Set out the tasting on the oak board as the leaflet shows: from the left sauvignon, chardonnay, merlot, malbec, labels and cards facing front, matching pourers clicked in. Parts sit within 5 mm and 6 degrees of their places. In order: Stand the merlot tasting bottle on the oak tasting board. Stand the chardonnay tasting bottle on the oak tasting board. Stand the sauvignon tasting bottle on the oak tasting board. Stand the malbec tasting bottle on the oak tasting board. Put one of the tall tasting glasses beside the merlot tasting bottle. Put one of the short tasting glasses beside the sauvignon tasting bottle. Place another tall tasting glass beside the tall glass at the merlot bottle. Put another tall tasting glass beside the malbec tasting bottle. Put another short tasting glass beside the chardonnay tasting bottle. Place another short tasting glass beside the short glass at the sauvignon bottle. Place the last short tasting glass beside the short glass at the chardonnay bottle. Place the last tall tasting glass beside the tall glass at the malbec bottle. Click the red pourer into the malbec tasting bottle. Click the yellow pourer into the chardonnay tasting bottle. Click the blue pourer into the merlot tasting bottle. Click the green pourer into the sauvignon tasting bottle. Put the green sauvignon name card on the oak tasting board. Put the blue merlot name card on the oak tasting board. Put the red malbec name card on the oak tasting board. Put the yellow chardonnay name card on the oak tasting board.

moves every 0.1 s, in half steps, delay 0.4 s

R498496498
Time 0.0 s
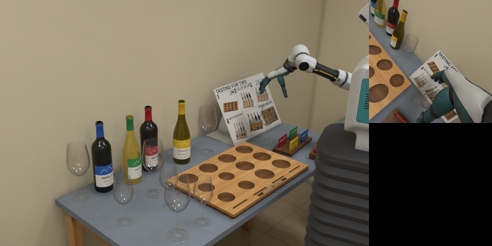C523 R606672754500600500411500545096t515488623i521606624m504606625r487607622l472604602e701655729

hold
Ri501500500r500489501l500498501
Ri502500500m501500500r500458494l502476507
Rm502500500r502436467l506446496
Rm502500500r503448447l507438468
Ri501500500r502476456l504462454
Rl502488462
Rl500500484
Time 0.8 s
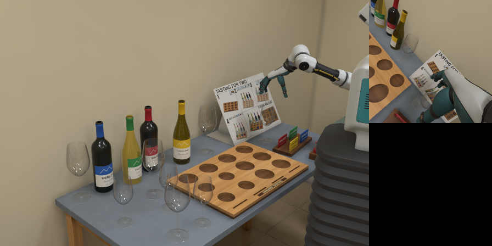C523 R606672754500600500411500545096t515488623i522605624m504606625r487578620l473590608e701655729

Rt500501500i500499500m500499500r500501495l501500494
R498492498t500512501i500485501m500488500
R498484498i500485501
R498470498t500514501i500487500m500488500r500500499
R498454496t500512500i500489500m500488500
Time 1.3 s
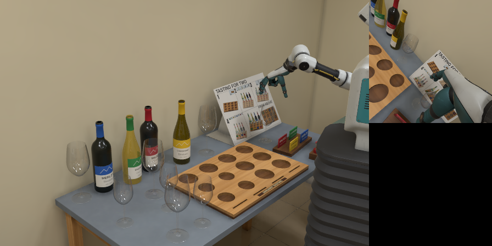C523 R606672754500600500411500545096t515488623i524605624m506606625r490540570l478538561e701655729

R496452496t500513500i500489500m500488500
R496462498t500506500i500495500m500488500
R496478498t500505500i500496500m500495500
Rt500501500i500499500m501500500
Rt500511499i500493499m500497499r500500498l500500499
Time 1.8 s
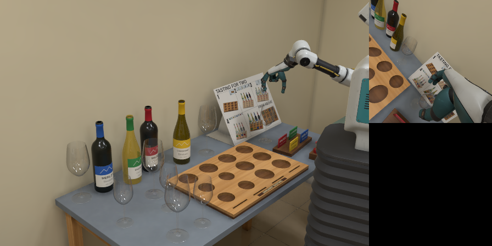C523 R607666754500600500411500545066t515506624i524585625m506589625r490540566l479539559e701651731

Rt500502500i500499500m500498500r500500499l500500501
Rt500510499i500495500m500493499r500500499l500500499
Rt500497500i500503500m500500501r500500501l500500501
Ri500502500m500501500
R496496496
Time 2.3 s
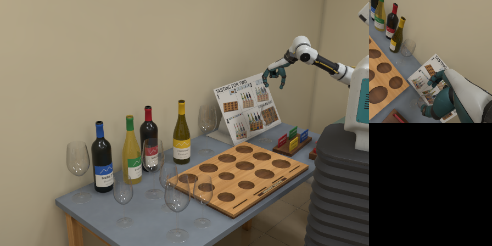C523 R606662754500600500411500545048t515516624i524577625m506580625r490540566l479539559e699650732

R496494496
R496494496
hold
hold
hold
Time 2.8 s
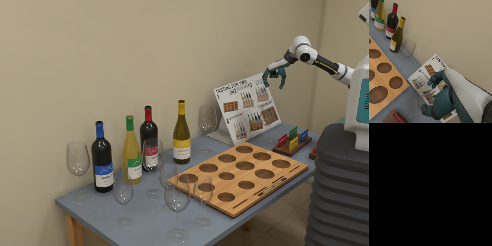C523 R606662754500600500411500545049t515515624i524579625m506579625r490540566l478539560e699651732

B500502503
B501510512
B501522527
B502533541
B502543553
B502550562
